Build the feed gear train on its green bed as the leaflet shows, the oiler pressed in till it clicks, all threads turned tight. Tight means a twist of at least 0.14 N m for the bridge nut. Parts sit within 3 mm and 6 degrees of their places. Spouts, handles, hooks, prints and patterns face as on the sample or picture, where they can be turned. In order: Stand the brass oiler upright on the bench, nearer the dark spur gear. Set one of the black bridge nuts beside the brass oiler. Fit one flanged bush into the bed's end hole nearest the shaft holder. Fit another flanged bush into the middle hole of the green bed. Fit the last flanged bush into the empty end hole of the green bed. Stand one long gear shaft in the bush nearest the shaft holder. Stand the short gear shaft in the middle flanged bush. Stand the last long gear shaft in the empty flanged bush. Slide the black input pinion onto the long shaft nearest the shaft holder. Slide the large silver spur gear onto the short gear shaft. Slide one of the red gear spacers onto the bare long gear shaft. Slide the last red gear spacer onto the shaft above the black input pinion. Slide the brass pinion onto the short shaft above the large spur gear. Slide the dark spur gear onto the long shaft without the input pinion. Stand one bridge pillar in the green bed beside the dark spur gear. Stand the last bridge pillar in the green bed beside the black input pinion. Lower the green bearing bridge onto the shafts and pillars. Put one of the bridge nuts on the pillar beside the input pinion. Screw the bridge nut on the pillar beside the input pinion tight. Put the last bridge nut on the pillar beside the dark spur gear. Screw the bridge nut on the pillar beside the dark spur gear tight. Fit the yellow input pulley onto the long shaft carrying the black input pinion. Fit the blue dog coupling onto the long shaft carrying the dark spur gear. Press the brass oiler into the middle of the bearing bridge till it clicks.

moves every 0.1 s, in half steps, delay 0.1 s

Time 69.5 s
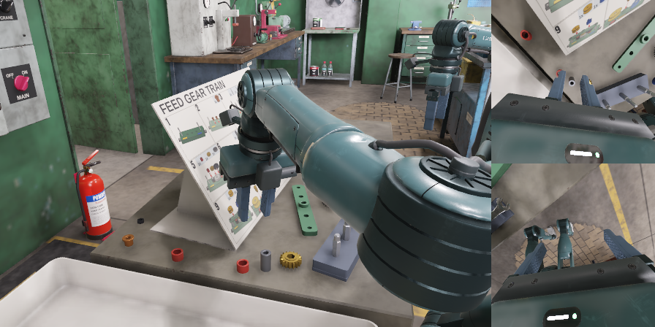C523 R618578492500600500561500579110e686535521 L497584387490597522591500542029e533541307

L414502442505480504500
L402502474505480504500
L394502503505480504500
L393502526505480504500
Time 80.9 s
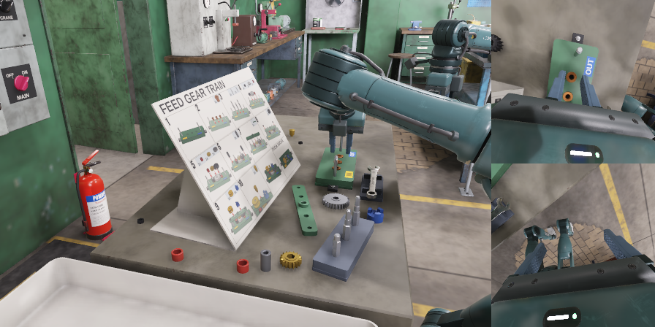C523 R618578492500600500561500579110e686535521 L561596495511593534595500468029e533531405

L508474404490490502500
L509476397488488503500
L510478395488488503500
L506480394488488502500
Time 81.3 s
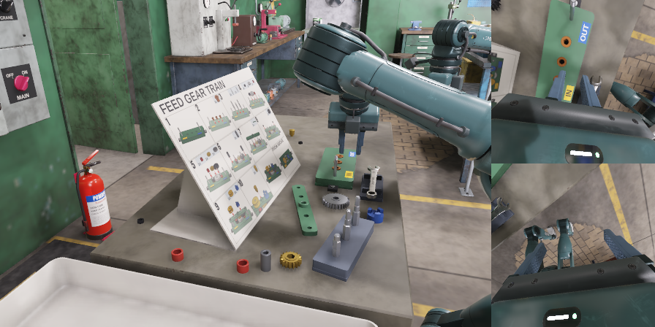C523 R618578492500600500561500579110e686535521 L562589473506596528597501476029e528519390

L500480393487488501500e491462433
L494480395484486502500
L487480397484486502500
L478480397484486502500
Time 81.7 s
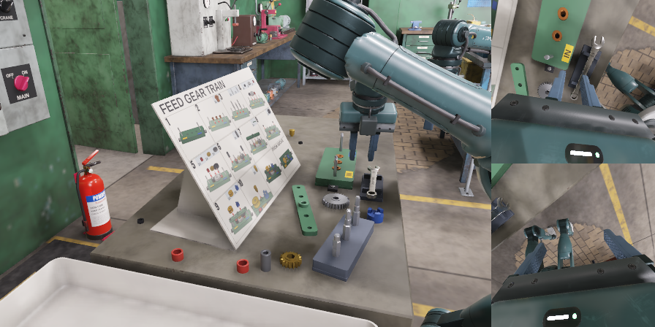C523 R618578492500600500561500579110e686535521 L562585451503598520599500485029e525512375

L471480399485486500500
L469480400485486500500
L464480400487488501500e500498407
L463484402487488501500e503502406
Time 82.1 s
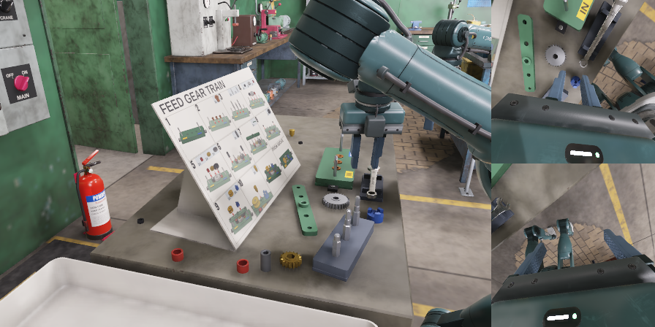C523 R618578492500600500561500579110e686535521 L556581430500599511600500495029e524511356

L466488407487490499500e505512411
L471496425489490500500
L480506446491492501500
L487512469491494501500
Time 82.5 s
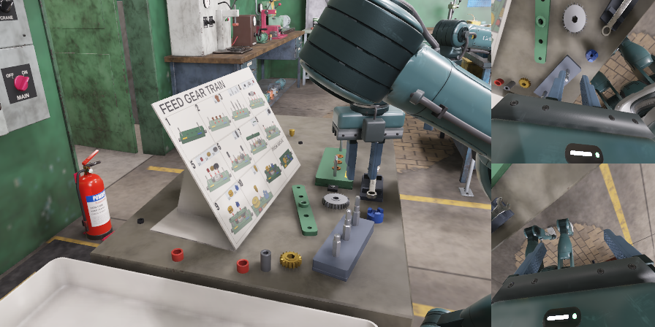C523 R618578492500600500561500579110e686535521 L550579413500600504600500503029e525514340

L495514487494496499500
L497512497
hold
L500502500
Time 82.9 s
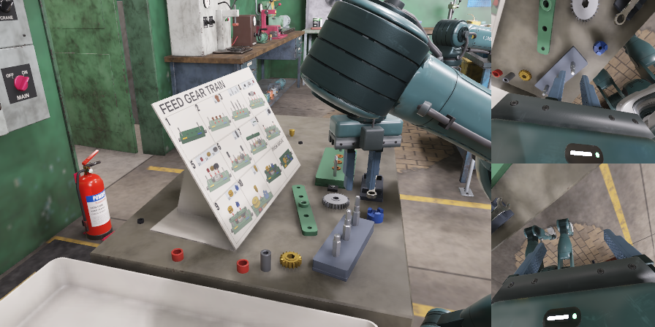C523 R618578492500600500561500579110e686535521 L548582410500600500600500505029e524515340

hold
hold
L500510500500500500496
L500522500
L500536500
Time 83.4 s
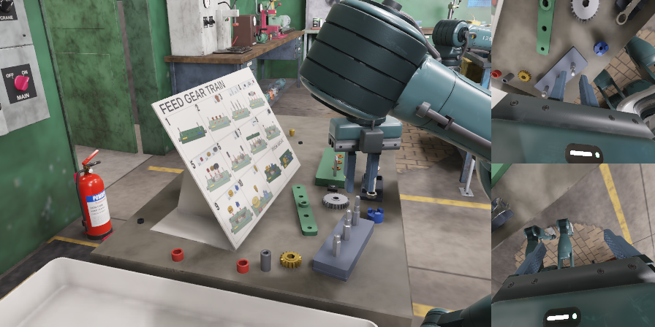C523 R618578492500600500561500579110e686535521 L548583410500600500600500505025e524515340

L500544500
L500546500
L500546500e493510512
L500538500
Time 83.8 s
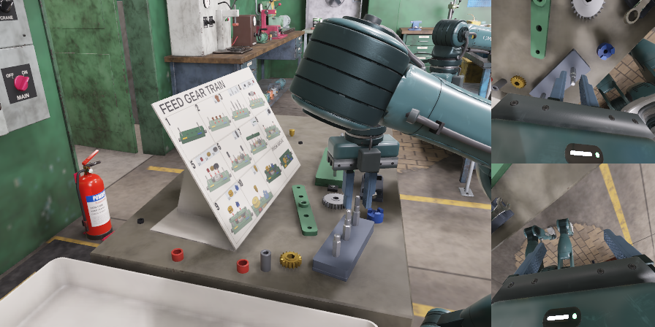C523 R618578492500600500561500579110e686535521 L548593410500600500600500505025e522519343

L500526500
L500516500
L500508500
hold
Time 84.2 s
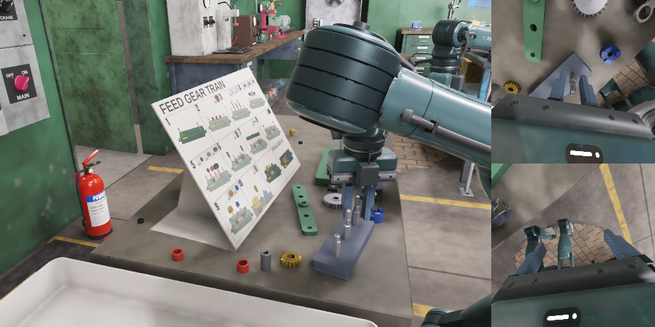C523 R618578492500600500561500579110e686535521 L548597410500600500600500505025e521520344

hold
L500500500500500500475
hold
hold
hold
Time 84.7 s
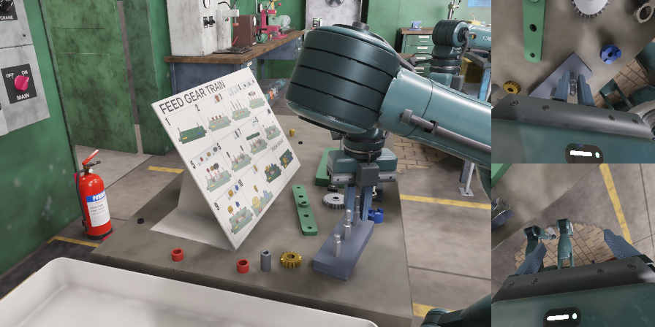C523 R618578492500600500561500579110e686535521 L548597410500600500600500505011e521520344

hold
L500490500
L500480500
L500470504500502500500
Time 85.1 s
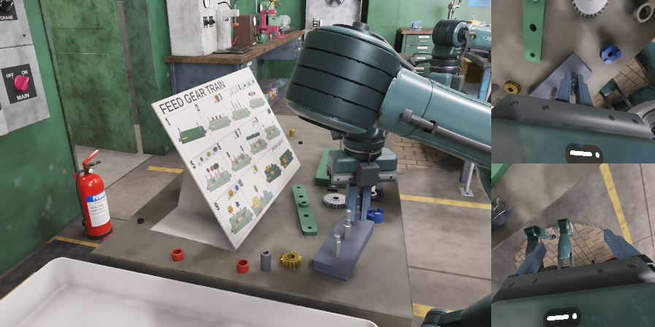C523 R618578492500600500561500579110e686535521 L549597410500600500600500505010e521520344

L501464513
L502462540500506500500
L503464569500508500500
L507470592500510500500
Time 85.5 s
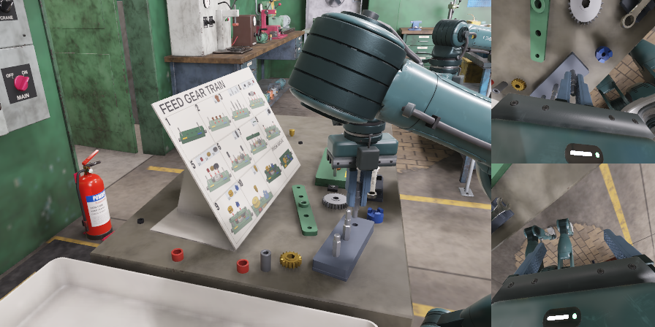C523 R618578492500600500561500579110e686535521 L549589415500600500600500502010e522516350

L507472601500512500500e510476600
L507474605502514501500e514480599
L508476608502514501500e518490597
L509478606502514501500e520498596
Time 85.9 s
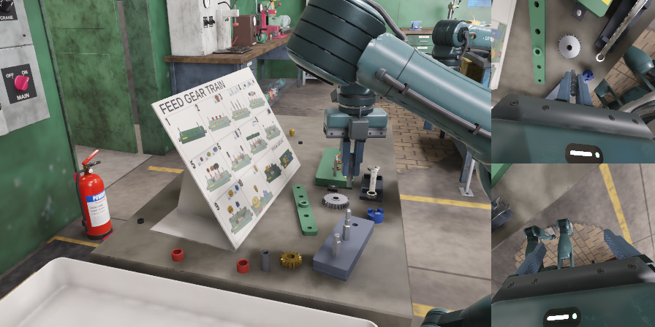C523 R618578492500600500561500579110e686535521 L550583437500600500600500493010e525512371

L508478608502514501500e526502593
L507478607502514501500e531506591
L507484605500514500500e535514591
L507504596500514500500e534522584
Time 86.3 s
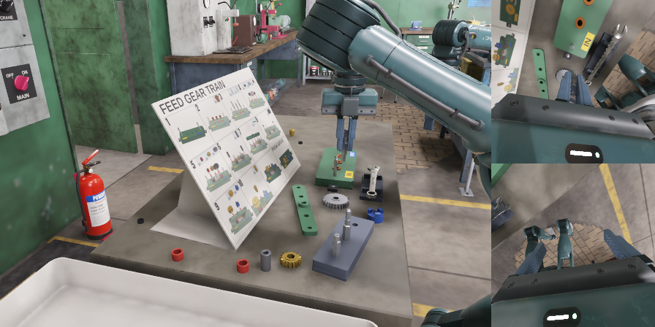C523 R618578492500600500561500579110e686535521 L552578459500600500599500483010e531513391

L506526583502512501500
L504550558502512501500
L500560535502510501500
L498552514502508501500
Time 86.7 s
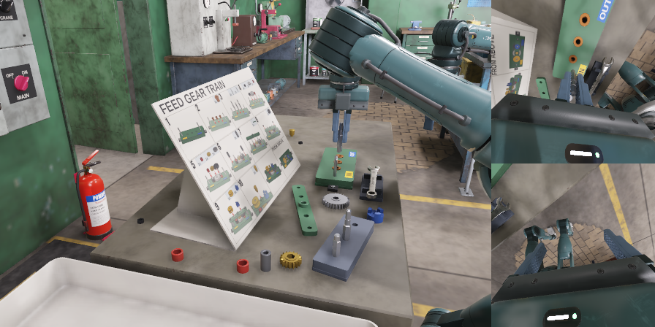C523 R618578492500600500561500579110e686535521 L554583474500600500597500475010e536519402

L498534504
L501518498500502500500
L498510499
hold
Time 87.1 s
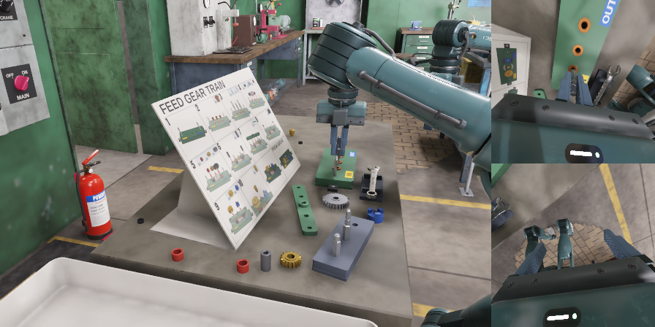C523 R618578492500600500561500579110e686535521 L554591476500600500596500471010e535523404

hold
hold
L500500500
L500504500
L500508500
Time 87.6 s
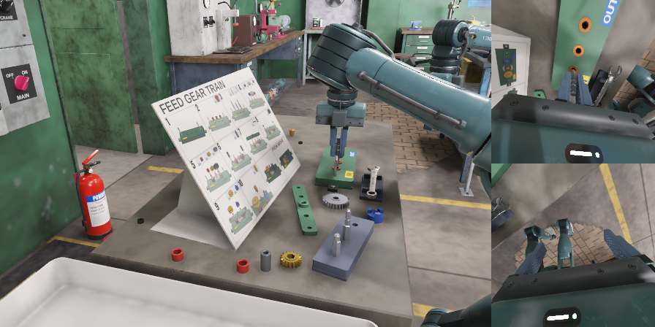C523 R618578492500600500561500579110e686535521 L553592476500600500596500471010e535524404

L501510498
L501510498
L500512500
L500514500
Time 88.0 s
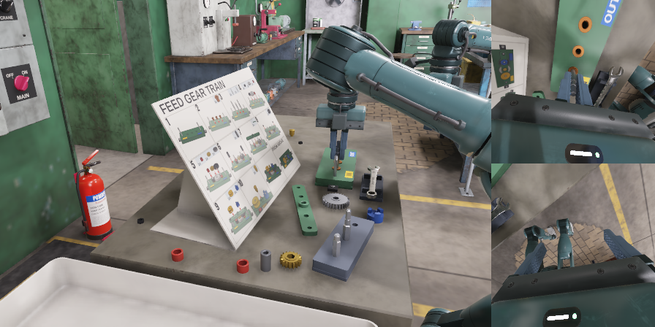C523 R618578492500600500561500579110e686535521 L554594476500600500596500471010e535524405

L500512500
L500510500
L500512500
L500512500
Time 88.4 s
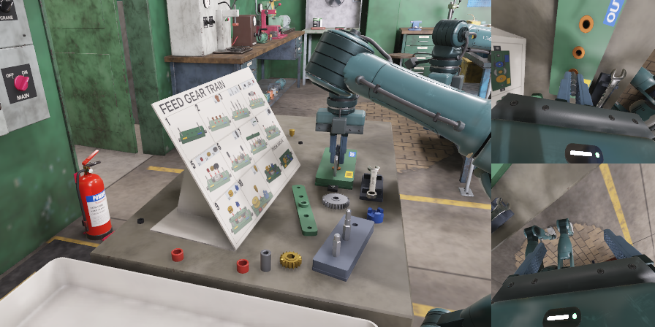C523 R618578492500600500561500579110e686535521 L554597476500600500596500471010e535526405

L500512500
L500514500
L500518500
L500522500
L500500500
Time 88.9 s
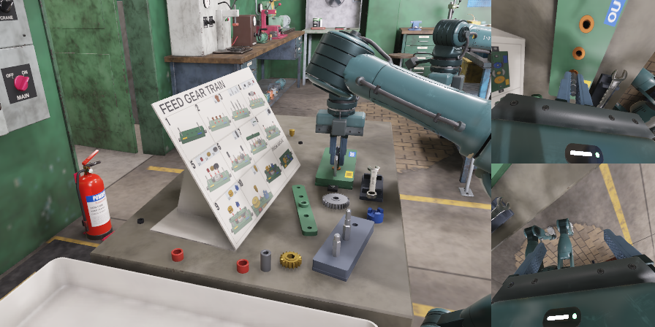C523 R618578492500600500561500579110e686535521 L554597476499600500596501471010e535526405

hold
hold
hold
hold
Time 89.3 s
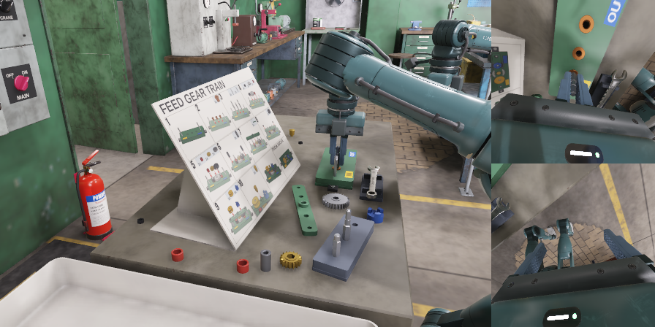C523 R618578492500600500561500579110e686535521 L554597476500600500596500471010e535526405

hold
L500500500500500500514
hold
hold
hold
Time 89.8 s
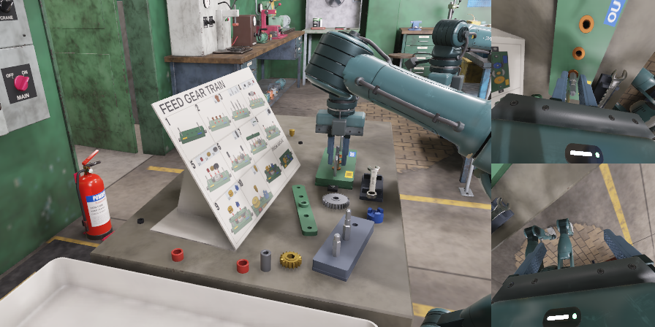C523 R618578492500600500561500579110e686535521 L554597476500600500596500471024e535526405

L500494500
L500482500
L500468500
L500460500
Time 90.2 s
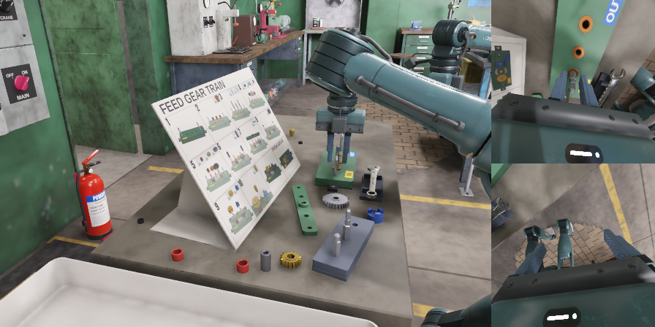C523 R618578492500600500561500579110e686535521 L554595476500600500596500471024e535525405

L500456500
L500454500
L496458490
L493466471
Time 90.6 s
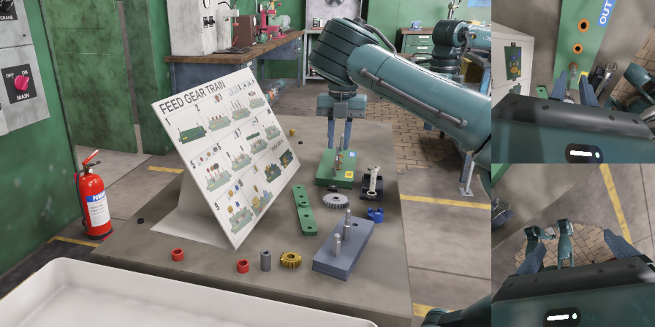C523 R618578492500600500561500579110e686535521 L553584475500600500596501471024e535520403

L489476443500498500500
L482484419
L479492402500496500500
L477498395498496499500e465482403
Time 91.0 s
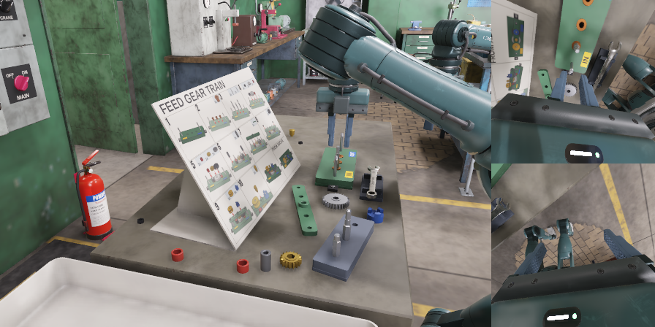C523 R618578492500600500561500579110e686535521 L550581460499600501596501473024e528516388

L479502391498496499500
L479502391498496499500
L476502392498496499500
L476502392498496499500
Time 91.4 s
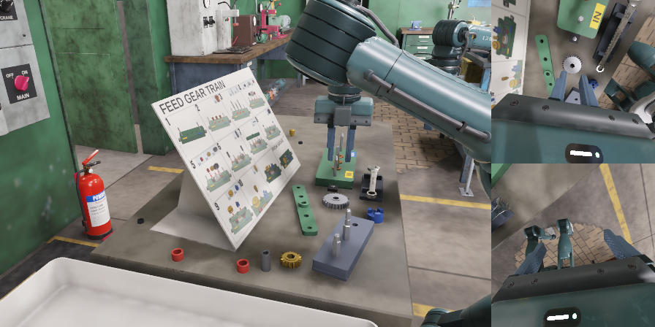C523 R618578492500600500561500579110e686535521 L545581437500600501597501476024e522515366

L476502392498496499500e492510386
L476502392498496499500e501514385
L478502393500496500500e508524384
L478502393500496500500e516534381
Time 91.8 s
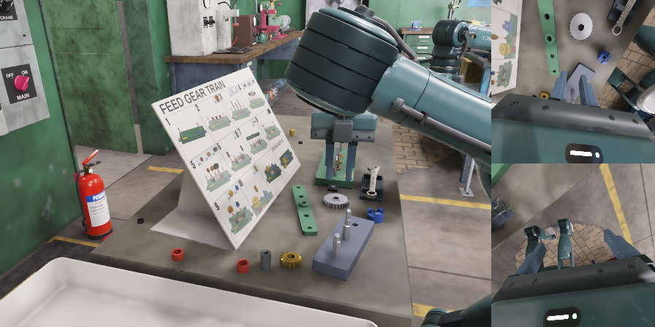C523 R618578492500600500561500579110e686535521 L541581414500600501598500478024e522519342

L476502392498496499500
L477504395497496501500
L481510407497496501500
L485516428
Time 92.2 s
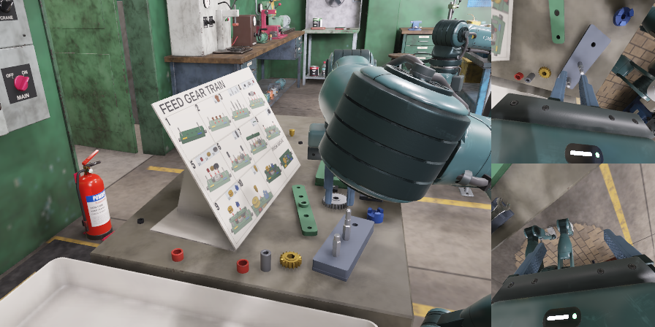C523 R618578492500600500561500579110e686535521 L536582393500600501598501481024e528529318

L489518454498498499500
L494518478
L498514490
L499510497
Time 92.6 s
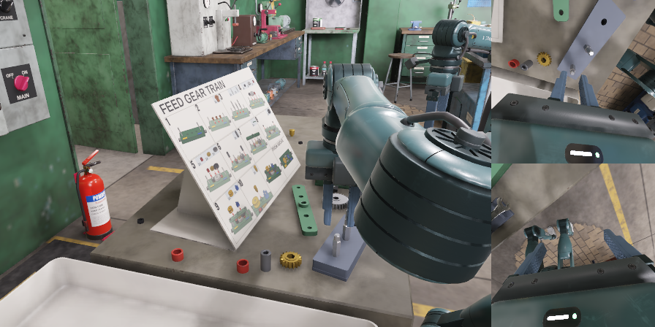C523 R618578492500600500561500579110e686535521 L535586387500600500598500482024e531535312

L498504499500498500500
hold
L500500500
hold
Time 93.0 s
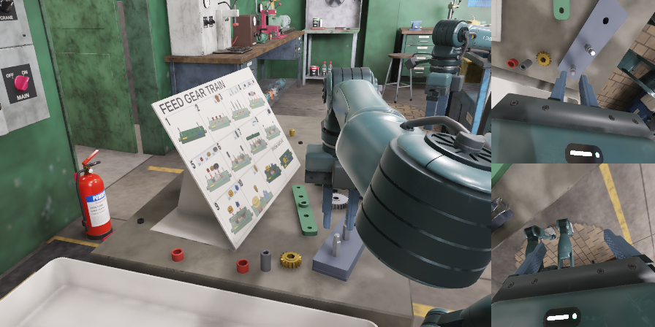C523 R618578492500600500561500579110e686535521 L535587387500600500599500483024e531535311

hold
L500510500
L500522500
L500536500
L500542500500502500500
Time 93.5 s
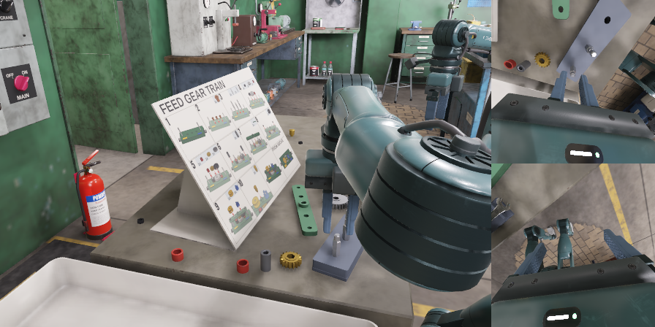C523 R618578492500600500561500579110e686535521 L534591387500600500599500483024e531537311

L500538500
L500528500
L500516500
L500508500
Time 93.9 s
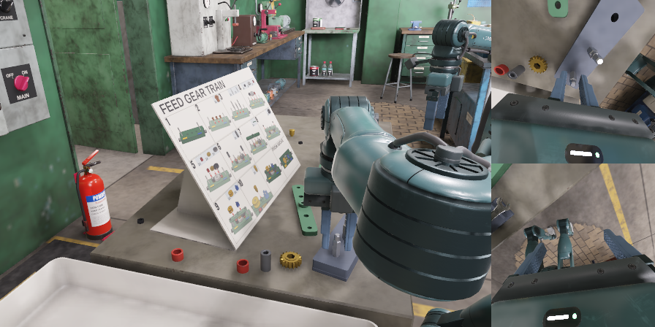C523 R618578492500600500561500579110e686535521 L534597387500600500598500482024e530539312

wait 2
L500500500
hold
L500500500500500500476
hold
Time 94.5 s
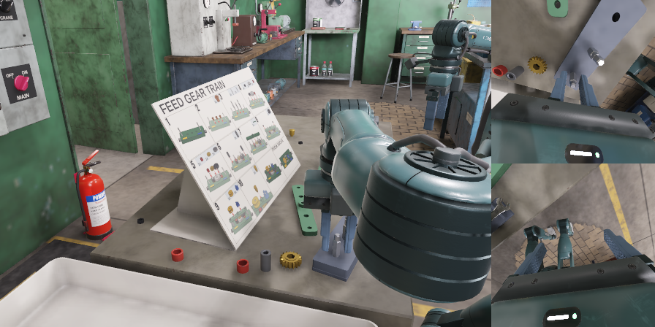C523 R618578492500600500561500579110e686535521 L534598387500600500598500482023e530539312

hold
hold
L500498500
L500490500e502490501
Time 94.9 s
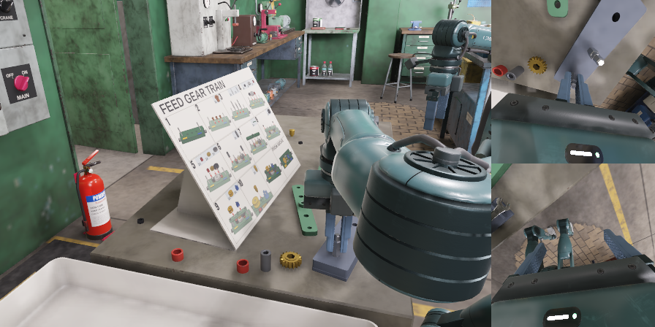C523 R618578492500600500561500579110e686535521 L534598387500600500598500482010e530539312

L500478500
L500468500
L500458500
L500438504
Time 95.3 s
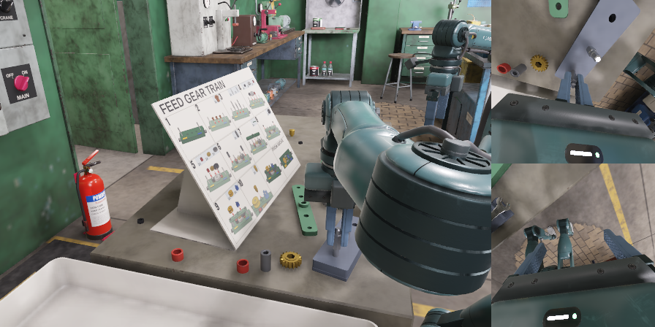C523 R618578492500600500561500579110e686535521 L535593387500600500598500482010e531536311

L502418512500502500500
L506414533
L511424557500502500500e481430559
L518450581
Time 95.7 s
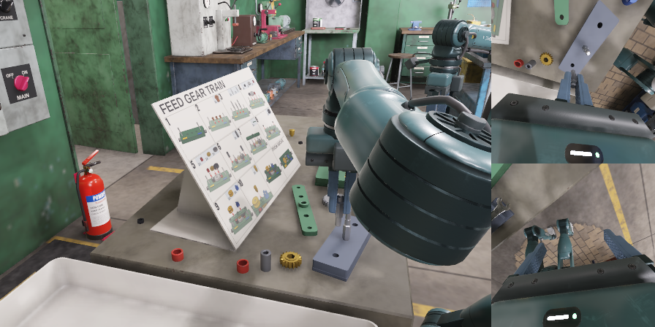C523 R618578492500600500561500579110e686535521 L535578389500600501598500481010e530531315

L521474598500502500500
L524494608500504500500
L525502610e486454616
L525506610502504501500e493464614
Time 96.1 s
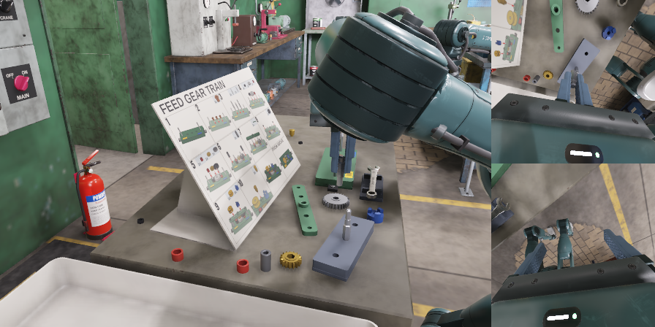C523 R618578492500600500561500579110e686535521 L540571412500600499598500479010e524514342

L523506610502504501500e499474615
L523506610e504482613
L524506608503504499500e510490611
L523506610e517496609
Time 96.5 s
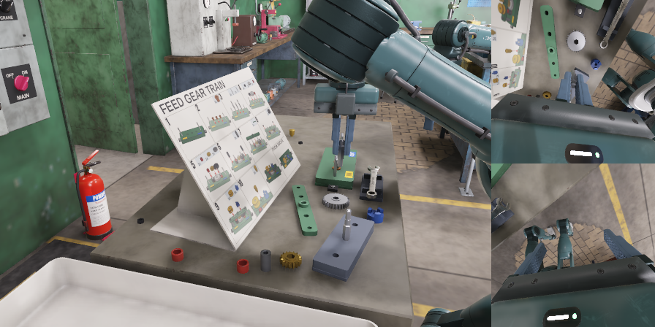C523 R618578492500600500561500579110e686535521 L545572435500600500597500477010e525510366

L521506609502504501500
L521506609
L523506610502504501500
L521508609
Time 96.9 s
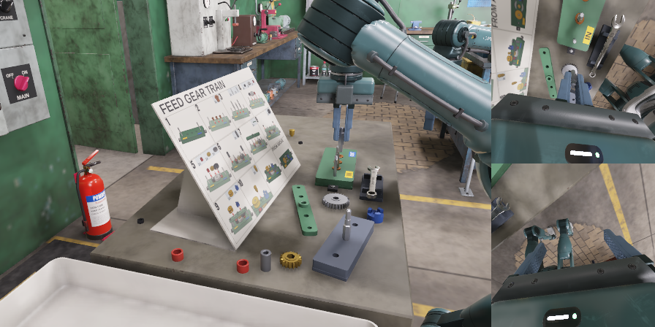C523 R618578492500600500561500579110e686535521 L551573457500600500597500475010e531511389

L521512609500504500500
L518530601
L515550587502502501500
L509566560
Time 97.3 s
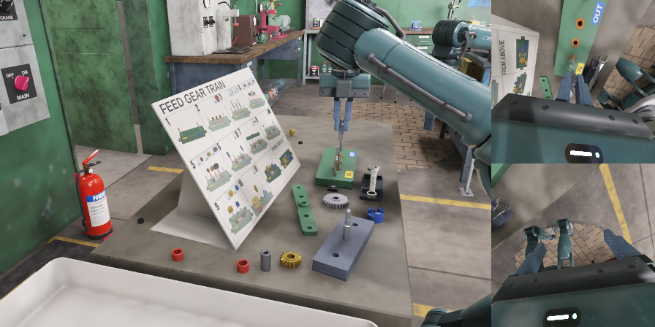C523 R618578492500600500561500579110e686535521 L556577479500600499596499472010e541519408

L505568535502502501500
L498556514
L498536504
L498520499
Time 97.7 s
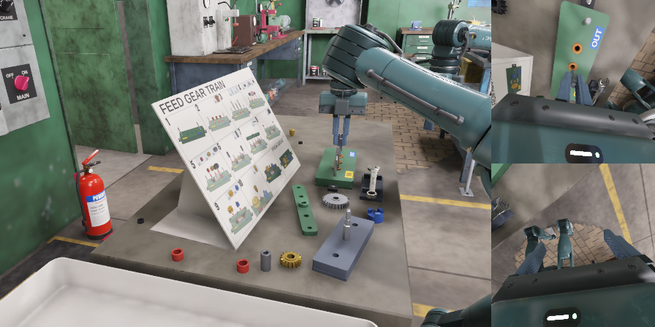C523 R618578492500600500561500579110e686535521 L557590486500600500596500471010e542526413

L498510499
hold
hold
hold
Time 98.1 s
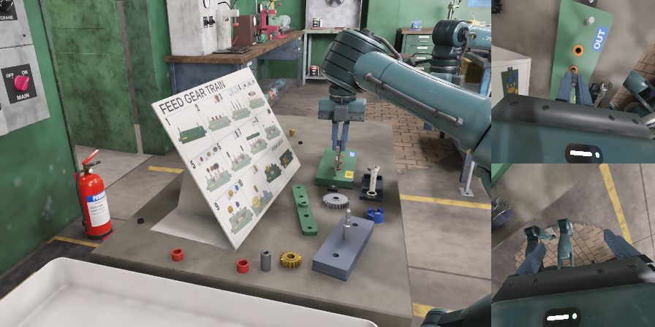C523 R618578492500600500561500579110e686535521 L557592486500600500596500471010e542526413

L500502500
L500504500
L500508500500502500500
L500510500
L500512500
